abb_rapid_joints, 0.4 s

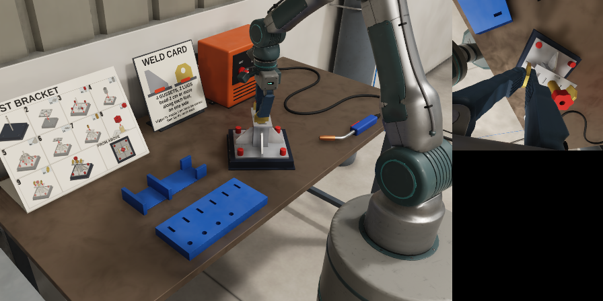R joints -4 24 106 1 50 110, 542 39 1008, -1 1 -100, 96 -29 -1, 5. Torso joints 187. Base. Camera -409 708 1640, 72 -42 -55, -49 -87 1
MoveAbsJ [-4.0,23.8,106.3,1.0,50.2,110.4], vmax, fine, tool0;
g_MoveTo 5.4;
Set_torso [187.3];
Set_base [0.0,0.0,0.0];

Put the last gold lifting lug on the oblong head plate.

MoveAbsJ [-1.9,26.7,103.4,0.0,50.0,119.6], vmax, fine, tool0;
g_MoveTo 0.0;
Set_base [0.2,-0.2,0.0];
